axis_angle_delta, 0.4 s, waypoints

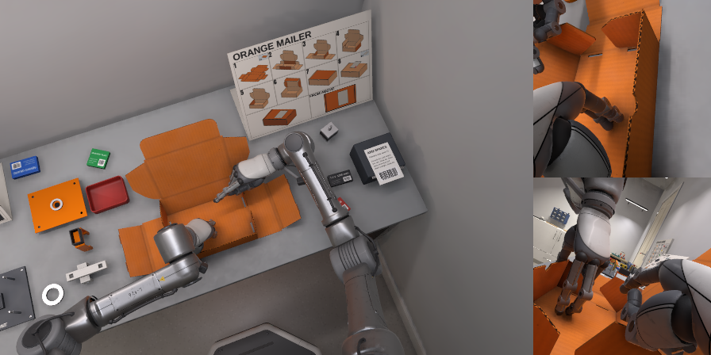R 619 -144 839, -16 56 -81, 9 83 55, 0, tips 27 86 101, 31 119 131, 6 44 70, -11 41 63. L 509 5 819, -18 29 -94, -58 74 34, 103, tips 9 6 133, 26 -113 135, 7 -113 135, -11 -44 71. Base. Camera 241 -100 2099, 30 -11 -95, -34 -94 0

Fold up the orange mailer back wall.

right position: -4.1 -0.5 -1.7; rotation: -0.95 0.23 0.19 9.6; thumb: -0.1 -0.2 0.3; index: 0.0 0.0 0.0; middle: 0.1 -0.1 0.0; ring: 0.0 0.0 0.0
left position: 0.0 0.2 -1.0; rotation: 0.60 0.80 -0.05 2.2; gripper: 10.3; thumb: 0.0 -0.1 0.0; index: 0.0 0.0 0.0; middle: -0.1 -1.9 -0.4; ring: 0.0 0.0 0.0
base: 0.0 0.0 0.0
